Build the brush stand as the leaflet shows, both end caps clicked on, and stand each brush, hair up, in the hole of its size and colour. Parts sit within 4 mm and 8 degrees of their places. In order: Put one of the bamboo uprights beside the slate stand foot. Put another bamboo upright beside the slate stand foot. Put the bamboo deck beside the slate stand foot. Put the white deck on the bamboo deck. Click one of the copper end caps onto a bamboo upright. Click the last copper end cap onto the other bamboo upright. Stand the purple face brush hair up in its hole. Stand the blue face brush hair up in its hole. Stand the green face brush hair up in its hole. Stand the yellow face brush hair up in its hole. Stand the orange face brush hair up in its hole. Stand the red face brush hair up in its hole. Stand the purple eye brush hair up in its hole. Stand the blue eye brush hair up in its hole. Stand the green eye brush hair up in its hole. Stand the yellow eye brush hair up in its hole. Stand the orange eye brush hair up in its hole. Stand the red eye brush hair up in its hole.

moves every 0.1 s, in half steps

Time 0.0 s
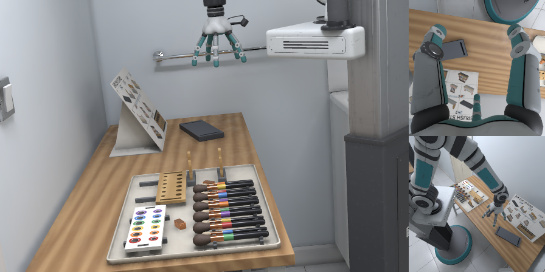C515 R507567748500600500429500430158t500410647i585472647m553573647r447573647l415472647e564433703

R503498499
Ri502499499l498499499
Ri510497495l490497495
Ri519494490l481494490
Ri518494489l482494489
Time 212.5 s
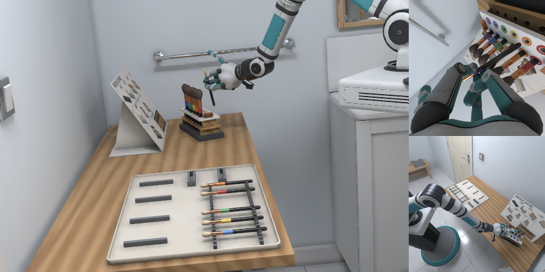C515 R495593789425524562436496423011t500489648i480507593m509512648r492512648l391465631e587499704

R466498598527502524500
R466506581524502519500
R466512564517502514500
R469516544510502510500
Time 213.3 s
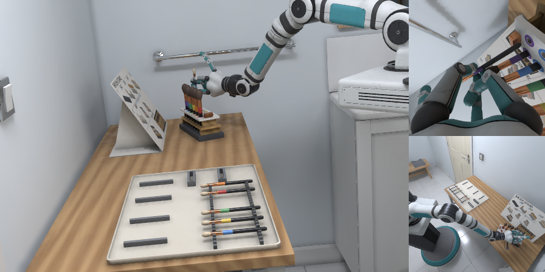C515 R483597812424500565435500424011t500489648i480507593m509512648r492512648l391465631e581529714

hold
hold
hold
R503498499
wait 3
R503502499497500498500
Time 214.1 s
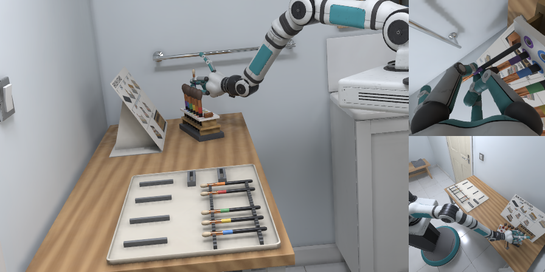C515 R483597812424500565435500424011t500489648i480507593m509512648r492512648l391465631e581529714

R504508498495500497500
R504512498495500497500
R503520499
R503528499
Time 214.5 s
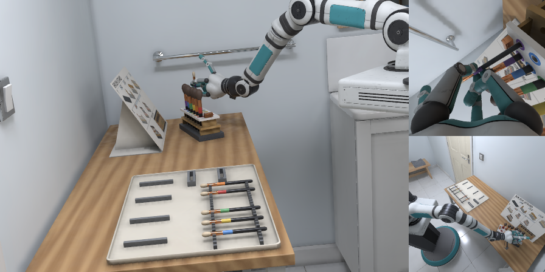C515 R483600812424504565435499424011t500489648i480507593m509512648r492512648l391465631e581530714

R503536499498500499500
R503534499493500495500
R503534499491500489500
R500528500484500481500
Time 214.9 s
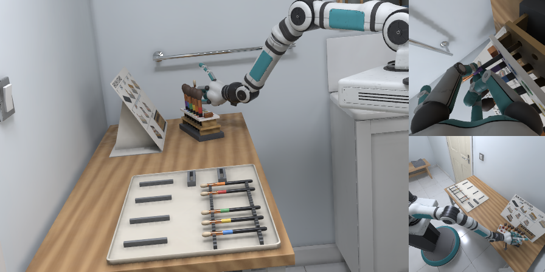C515 R483609812424509565435499424011t500489648i480507593m509512648r492512648l391465631e580534715

R500526500478500475500
R500518500482500478500
R503514499487500484500
R503506499491500492500
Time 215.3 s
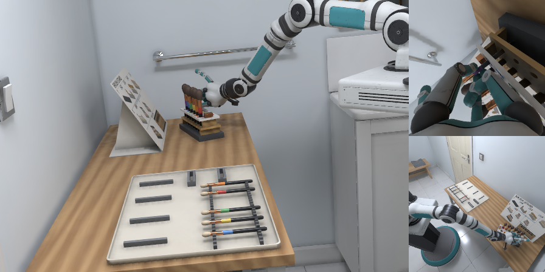C515 R482615812427529562435499424011t500489648i480507593m509512648r492512648l391465631e581531714

hold
hold
Rt500498500m501502500r499501500
hold
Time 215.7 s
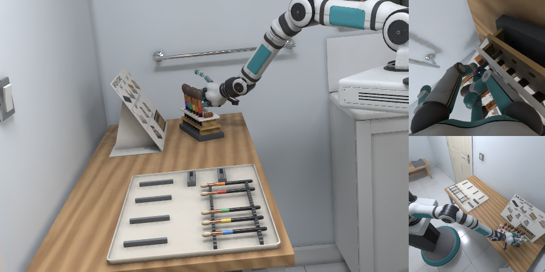C515 R482615812428531562435499424011t500489648i480507593m509512648r492512648l391465631e581531714

Rt500498500
Rt500498500r499501500
Rt500498500m501501500r499501500
Rt500498500m501501500r499501500
Rt500498500m501501500r499501500
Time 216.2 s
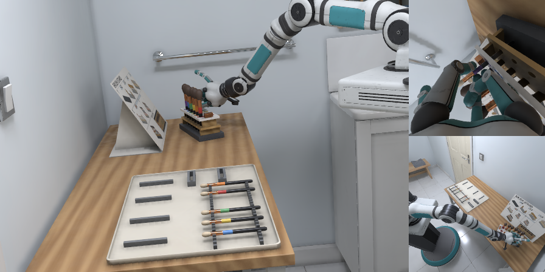C515 R482615812428531562435499424018t500484648i480507593m510514648r490514648l391465631e581530714

Rt500498500m501501500r499501500
Rm501501500r499501500
Rt500498500m501501500r499501500
Rt500499499m501501500r499501500
Rt500500499m501501500r499501500
Rt500501499r499501500
R508494496
R515492489
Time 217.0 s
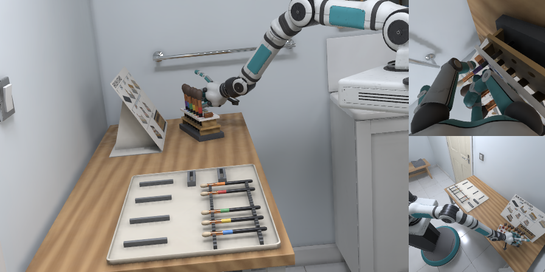C515 R483615812428531562435499424021t500483647i480507593m512516648r489516648l391465631e581530714

R527490475498500499500
R534488461495500497500
R544484440488502492500
R552486422483502486500
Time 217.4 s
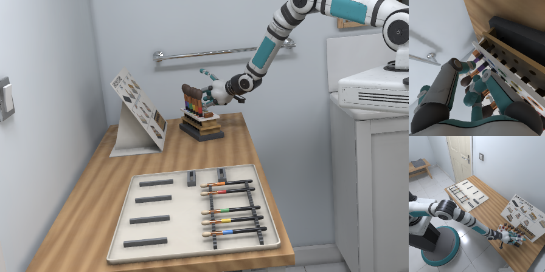C515 R488613805428534561434498424021t500484647i480507593m512516648r489516648l391465631e583518712

R555488402478500482500
R554492389473500479500
R552494383472500478500
R550494379472500478500m499500499
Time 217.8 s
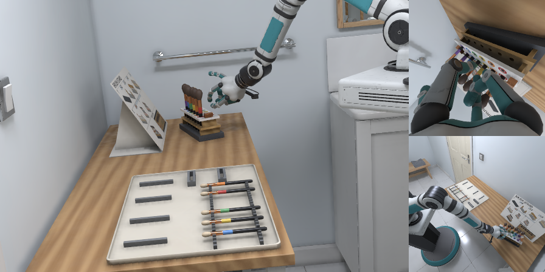C515 R502612781436555553433494426021t500484647i480507593m512516648r488516648l391465631e587497702

R546496376473500479500
R542496376476498479500
R538498375476496479500m500499499
R536498374479494478500
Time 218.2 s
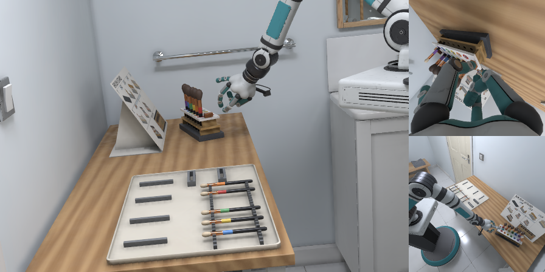C515 R511611754445573541433491427021t500484647i480507593m511515647r488516648l391465631e591483690

R533498372480494479500
R529500370480492479500
R525500369482490478500
R522500369483488479500
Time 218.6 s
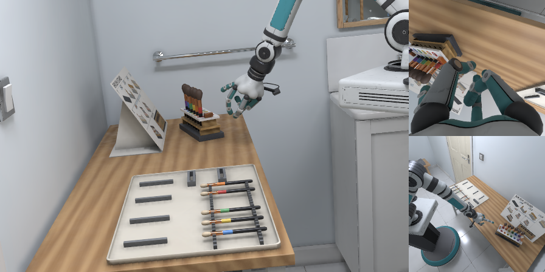C515 R518612727455585528435491424020t500484647i480507593m511515646r488516648l391465631e595475678

R516502368485488480500
R513504365488486479500
R509504363488484479500
R508504365490482479500
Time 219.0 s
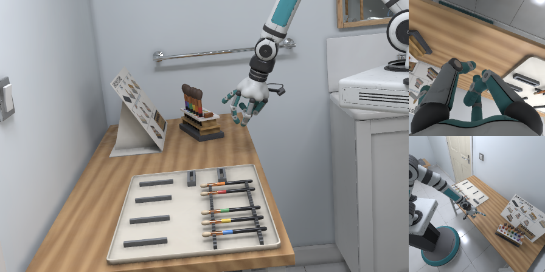C515 R521613699467593516442493419020t500484647i480507593m511515646r488516648l391465631e596470667

R504504367490480479500
R502504367492480480500
R499506368494478481500
R497506367494478481500
